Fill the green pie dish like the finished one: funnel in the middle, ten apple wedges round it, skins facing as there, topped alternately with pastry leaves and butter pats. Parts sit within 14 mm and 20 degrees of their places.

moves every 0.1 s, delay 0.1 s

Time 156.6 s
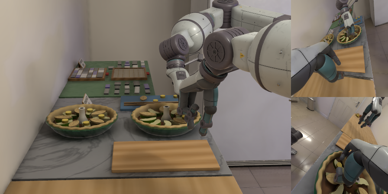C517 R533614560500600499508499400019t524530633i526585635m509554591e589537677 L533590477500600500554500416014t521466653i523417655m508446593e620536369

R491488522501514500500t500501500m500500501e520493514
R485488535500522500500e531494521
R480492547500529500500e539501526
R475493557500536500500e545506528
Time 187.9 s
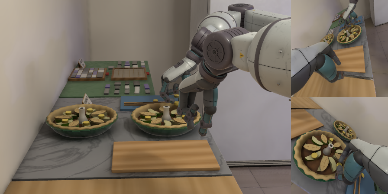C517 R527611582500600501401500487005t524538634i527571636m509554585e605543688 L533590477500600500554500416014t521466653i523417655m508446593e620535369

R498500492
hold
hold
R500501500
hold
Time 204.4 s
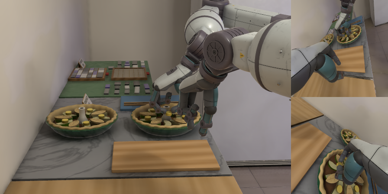C517 R518610550500600500400500495005t524539633i527573635m509555585e573536662 L533590477500600500554500416014t521466653i523417655m508446593e620535369

hold
hold
hold
R499507500
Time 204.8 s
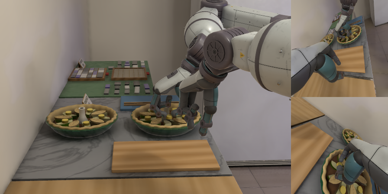C517 R518610549500600500400500495005t524539633i527573635m509555585e572537661 L533590477500600500554500416014t521466653i523417655m508446593e620535369

R498514501
R498515501
R499510501
R500505500
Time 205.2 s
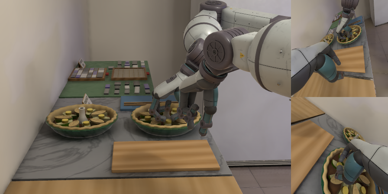C517 R518615549500600500400500495005t524539633i527573635m509555585e572540661 L533590477500600500554500416014t521466653i523417655m508446593e620535369

hold
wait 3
R500500500t500502500i500498500
Rt500500501i500499500
Rt500499500i500501500
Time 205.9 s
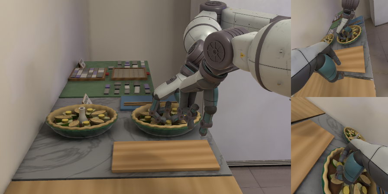C517 R518616549500600500400500495005t524539633i527573635m509555585e572540661 L533590477500600500554500416014t521466653i523417655m508446593e620535369

R500500500
Rt500498500i500502500
Rt500498500i499504500m500500501
Rt500495500i499507500m500500504
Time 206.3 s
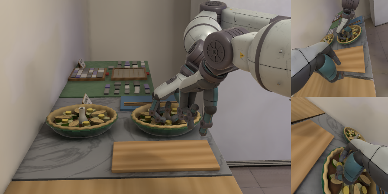C517 R518615549500600500400500495007t524537634i527574636m509555585e572540661 L533590477500600500554500416014t521466653i523417655m508446593e620535369

R500499500t500497500m500500506
R500495500t500499500m500500505
R500489500m500500504e501491499
R500481500
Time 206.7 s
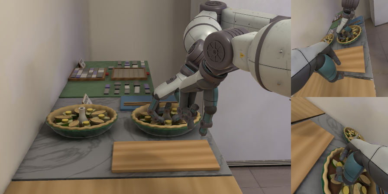C517 R518615549500600500400500495013t524534634i526581636m509554591e572540661 L533590477500600500554500416014t521466653i523417655m508446593e620535369

R500476500
R500476500501500500500
R500479500
R500488500
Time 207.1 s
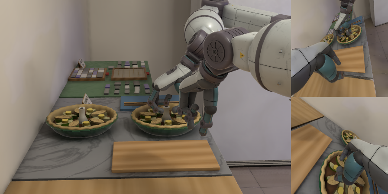C517 R518605549500600500400500495013t524535634i526581636m509554593e573534661 L533590477500600500554500416014t521466653i523417655m508446593e620535369

hold
hold
R500498505t500499500i499502500 Lt500502500i500499500
R501496511500498500500t500496500i499505500e511496512 Lt500505500i499496500
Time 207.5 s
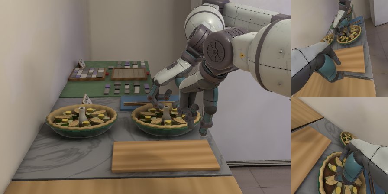C517 R518603549500600500400500495013t524535634i526581636m509554593e574534662 L533590477500600500554500416014t521466653i523417655m508446593e620535369

R503493523500496500500t500492501i499508499e522499524 Lt500508500i499492500
R505492535500495500500t500490501i499510500e533501534 Lt501510500i499490499
R507491549500493500500t497489506i498511506e546506543 Lt500511500i499489499
R508490558500492500500t496489512i497510512e556510547 Lt500511500i499489500
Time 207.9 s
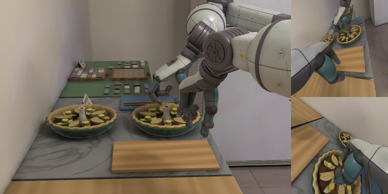C517 R519601557500600501400500491024t524527634i525589635m509554593e581533669 L533590477500600500554501416026t521474653i522410655m508446593e620535369

R509489563499491500500t498490515i497510516e565513548 Lt500512500i500489500
R510489565499490499500t500491512i499505511e568517544 Lt500512500i500489500
R509488565500490499500t503492507i500508506e568519539 Lt500511500i500489500
R508488565500490500500t502489503i500511502e566518531 Lt500511500i500490500
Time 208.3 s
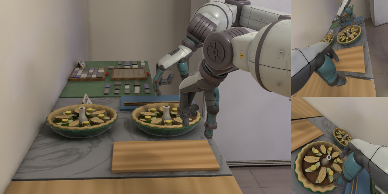C517 R523597582500600500402500478045t521513650i521603652m509554593e606538688 L533590477500600500554500416047t521488653i521395654m508446593e620535369

R509489565500490500500t503489501i500513501 Lt500511500i500490500
R509488565500490499500t502488500i500511500 Lt500511500i500490500
R509488566501490499500t498488500i500507501 Lt500511500i500491500
R509489565501490499500t497489499i500510499 Lt500510499i500490499
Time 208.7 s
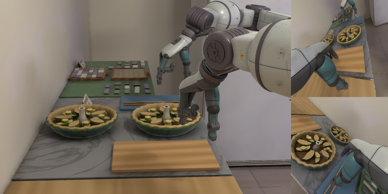C517 R527592608499600500406499465066t525500654i522617654m509554593e632546699 L533590477500600500554501416069t521503653i521381655m508446593e620535369

R509489564500490500500t497491498i500509498 Lt500507498i500493498
R508490561500491499500
R507490553501492499500
R505492542501493499500e517508500
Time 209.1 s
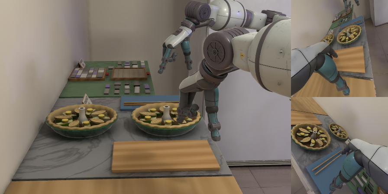C517 R531587636500600500413499451084t521487652i521629653m509554593e653553702 L533590477500600500554501416084t521514651i521373654m508446593e620535369

R503493529e510506500
R502495518500498500500
R501496508
hold
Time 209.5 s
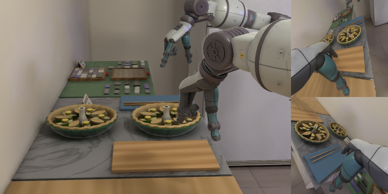C517 R533585647499600499415499447085t521486652i521629653m509554593e656555703 L533590477500600500554500416084t521514651i521373654m508446593e620535369

hold
hold
hold
R500500500
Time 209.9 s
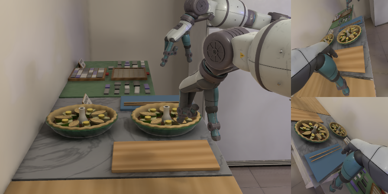C517 R533585647499600500415499447085t521486652i521629653m509554593e656555703 L533590477500600500554500416084t521513651i521373654m508446593e620535369

hold
hold
hold
hold
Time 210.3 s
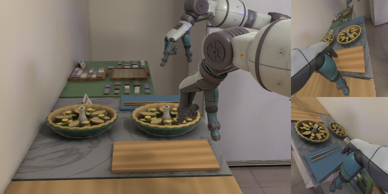C517 R533585647499600500415499447085t521486652i521629653m509554593e656555703 L533590477500600500554500416084t521513651i521373654m508446593e620535369

hold
hold
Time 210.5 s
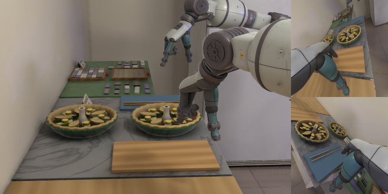C517 R533585647499600500415499447085t521486652i521629653m509554593e656555703 L533590477500600500554500416084t521513651i521373654m508446593e620535369

hold
hold
hold
hold
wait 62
done
